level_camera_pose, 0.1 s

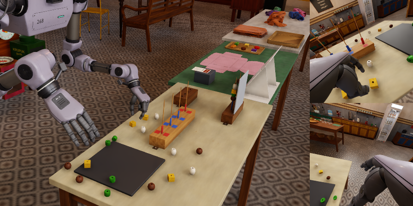R -189 524 906, 20 93 31, 75 6 -66, 96, tips 15 -12 123, 26 105 124, 5 106 125, -16 106 122, -40 102 103. L -41 801 1540, -14 97 -20, -85 -2 52, 23, tips 15 -20 124, 23 -73 126, 5 -43 74, -11 -40 66, -27 -38 59. Base. Camera 857, 2 43 90, 100 -6 0
R453631476520593531575506434096t500500500i500500500m500500500r500500500l500500500 L490700635486597480415498552023t500500500i500500500m500500500r500500500l500500500 B500500500

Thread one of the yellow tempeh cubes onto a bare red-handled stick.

L488701635485597481416497554023m500500499
